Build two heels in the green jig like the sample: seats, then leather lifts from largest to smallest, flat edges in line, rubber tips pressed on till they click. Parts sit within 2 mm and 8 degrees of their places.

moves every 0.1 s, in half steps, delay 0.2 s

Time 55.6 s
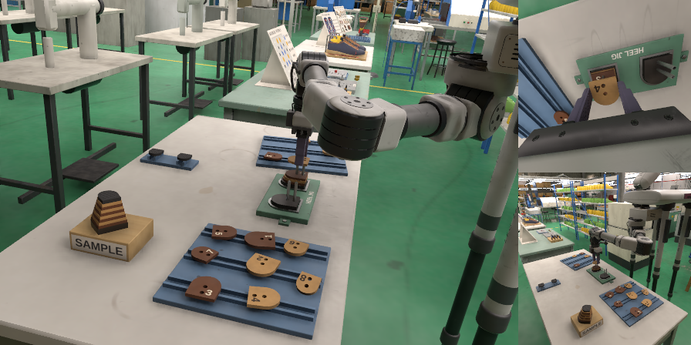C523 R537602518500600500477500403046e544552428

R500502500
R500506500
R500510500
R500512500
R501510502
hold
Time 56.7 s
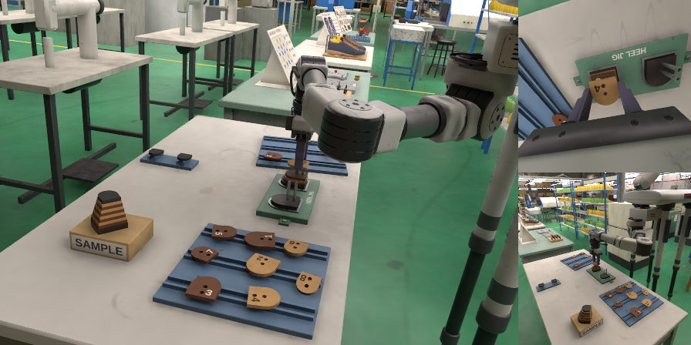C523 R537605518500600500477500403046e544553428

R500524500
R500522500
R500516500500500500510
R500508500
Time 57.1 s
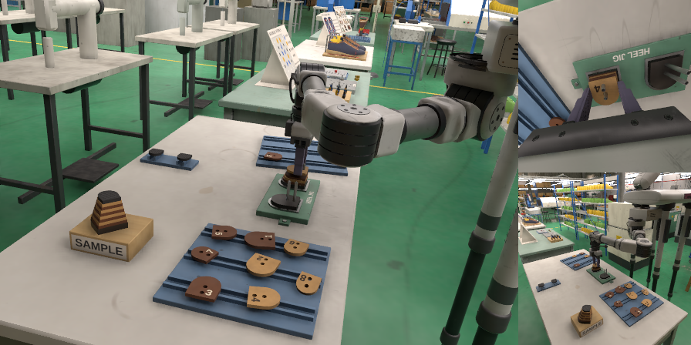C523 R537610518500600499477499403046e544555428

hold
hold
hold
hold
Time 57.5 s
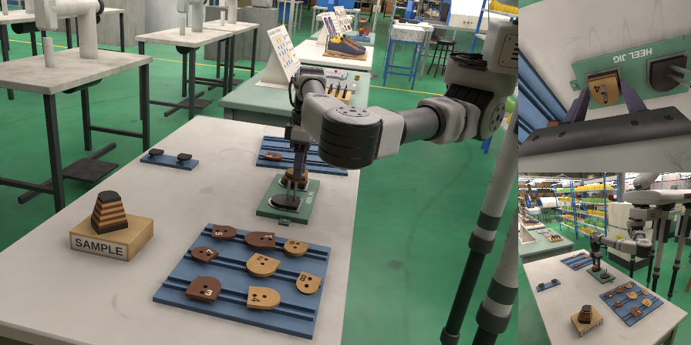C523 R537611518500600500477500403056e544556428

R500488500
R498474501
R495454512
R490446528500502500500
R479458560500504500500
R470482587500504500500
